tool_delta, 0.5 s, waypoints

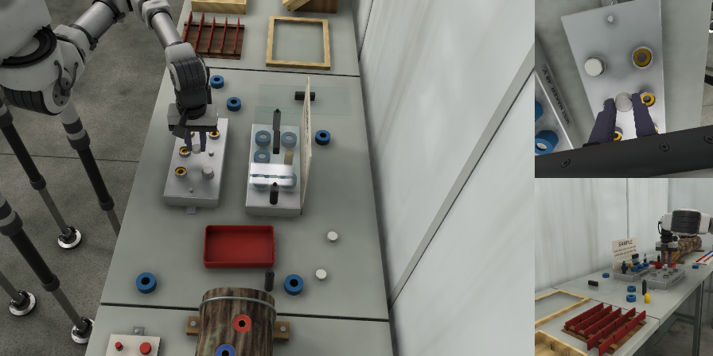R -143 875 792, -1 100 0, -100 -1 -1, 23. Base. Camera 968, 3 78 62, 100 -4 0

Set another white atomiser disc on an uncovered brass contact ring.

R414530501500499500496 B500500500
